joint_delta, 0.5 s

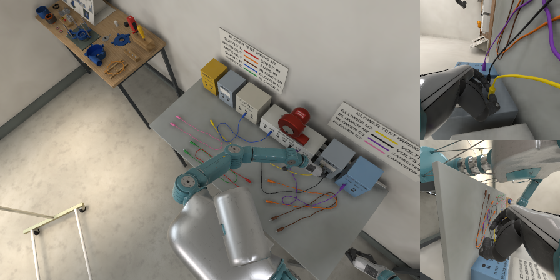R joints 20 98 -41 96 155 -61 -157, 376 -422 138, 58 27 -77, -42 91 0, 13, tips 17 27 106, 18 66 108, 7 44 74. L joints 65 3 -76 54 76 -24 -68, 618 -99 52, 64 -17 -75, 8 98 -15, 2, tips 20 -34 106, 20 -58 108, 7 -45 62. Torso joints 351. Base. Camera 24 -63 1358, 23 35 -91, 69 -72 -11

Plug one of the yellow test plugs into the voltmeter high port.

R500498503499497499503501t500500500i499501500m500500500 L501496506486525495470498t499487493i501513493m500500500 B500500500
